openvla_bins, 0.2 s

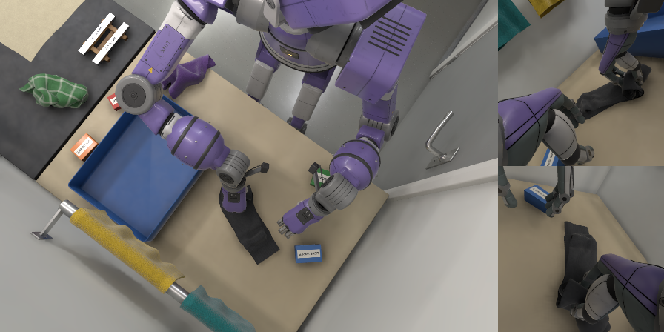R -28 82 1276, 1 -13 99, -4 99 13, 9, tips 16 30 125, 22 54 126, 4 54 126, -13 49 122. L 124 143 1210, 0 15 99, 78 -62 9, 40, tips 15 -19 124, 21 -75 125, 4 -75 125, -12 -75 122. Base. Camera 1302, 0 -15 -99

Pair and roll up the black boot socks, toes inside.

128 129 125 150 124 117 0 128 127 128 128 128 128 128 128 128 128 127 127 128 128 128 128 128 128 107 128 128 128 128 128 128 128 128 128 128 128 128 128 128 128
